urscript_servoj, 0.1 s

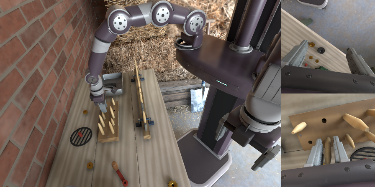R joints 18 69 9 72 0 30 9, 513 -337 68, -1 0 -100, 46 89 0, 27. L joints 12 3 29 124 0 25 -12, 322 245 275, 0 0 -100, 0 100 0, 94. Torso joints 811. Base. Camera 624 290 684, -37 -65 -67, -83 56 -9
servoj([0.3175, 1.2018, 0.1653, 1.2481, 0.0006, 0.5321, 0.1647]) # right
rq_move(182) # right
servoj([0.2161, 0.0504, 0.4997, 2.1582, -0.0002, 0.4322, -0.2160]) # left
rq_move(0) # left
set_torso([0.811])
set_base([0.000, 0.000, 0.0000])

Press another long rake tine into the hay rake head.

servoj([0.3186, 1.2035, 0.1645, 1.2458, 0.0009, 0.5347, 0.1634]) # right
rq_move(255) # right
servoj([0.2154, 0.0511, 0.4995, 2.1573, -0.0007, 0.4327, -0.2149]) # left
set_base([0.000, 0.000, -0.0001])
